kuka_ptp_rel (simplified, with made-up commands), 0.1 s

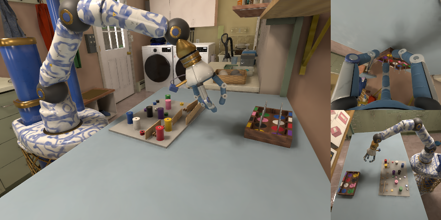R joints -10 34 14 75 -9 45 -81, 672 219 140, 43 18 -89, -29 96 6, 33, tips 0 -25 146, 21 12 146, -21 12 146. Torso joints 484. Base. Camera 876 -316 365, -55 74 -39, 81 58 -5

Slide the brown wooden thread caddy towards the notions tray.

PTP_REL {A1 -1.22, A2 2.62, A3 -0.41, A4 -3.09, A5 -0.91, A6 -0.65, A7 0.40}
GRIP(36.8)
